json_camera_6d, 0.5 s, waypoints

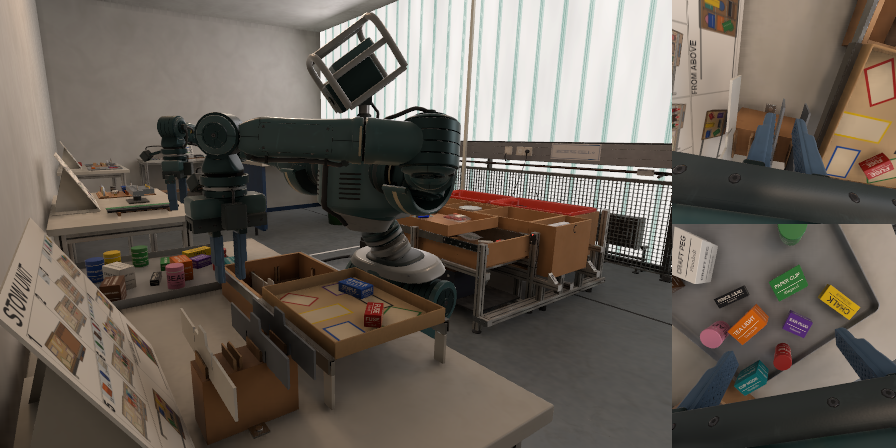R -447 -61 1182, 1 98 21, -13 -21 97, 110. L -164 75 642, 0 97 22, 84 -12 52, 20. Base. Camera 1169, -1 -98 -21
{"right": {"position": [-0.447, -0.061, 1.182], "rotation": [-0.992, 0.037, -0.121, -0.126, -0.211, 0.969], "gripper": 0.110}, "left": {"position": [-0.164, 0.075, 0.642], "rotation": [-0.539, -0.187, 0.821, 0.842, -0.122, 0.525], "gripper": 0.020}, "base": [0.000, 0.000, 0.000]}

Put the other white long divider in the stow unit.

{"right": {"position": [-0.447, -0.061, 1.182], "rotation": [-0.992, 0.038, -0.120, -0.126, -0.211, 0.969], "gripper": 0.110}, "left": {"position": [-0.170, 0.103, 0.523], "rotation": [-0.539, -0.183, 0.822, 0.842, -0.114, 0.527], "gripper": 0.020}, "base": [0.000, 0.000, 0.000]}
